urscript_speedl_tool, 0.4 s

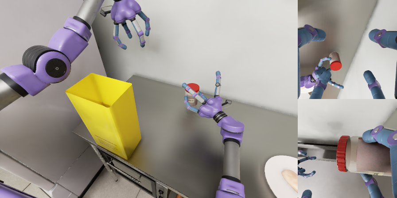R 232 505 603, -42 -12 90, -66 72 -21, 187, tips 0 -148 155, 57 -5 179, -3 59 180, -139 0 161. L -81 240 717, 21 96 17, -51 -3 86, 116, tips 0 68 179, 67 0 179, 0 -67 179, -67 0 179. Camera 668, -4 67 74, 100 6 0

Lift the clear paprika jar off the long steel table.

speedl(in_tool([-0.116, -0.024, 0.093, -0.06, -0.09, -0.11]), a=5) # right
rq_move(31) # right
set_thumb([0.000, 0.000, 0.000]) # right
set_index([0.000, 0.000, 0.000]) # right
set_middle([0.000, 0.000, 0.000]) # right
set_ring([0.000, 0.000, 0.000]) # right
speedl(in_tool([-0.014, -0.008, 0.004, 0.02, -0.06, 0.67]), a=5) # left
rq_move(104) # left
set_thumb([0.000, 0.000, 0.000]) # left
set_index([0.000, 0.000, 0.000]) # left
set_middle([0.000, 0.000, 0.000]) # left
set_ring([0.000, 0.000, 0.000]) # left
